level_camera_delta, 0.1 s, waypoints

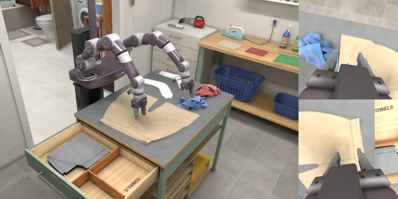R -14 941 1336, 11 99 -8, -61 0 -79, 55. L 317 935 1556, 27 94 -21, -62 0 -79, 61. Base. Camera 1911, 2 52 85, 100 -4 0

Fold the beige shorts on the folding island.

R521525468503500505500 L520527487497500495495 B500500500
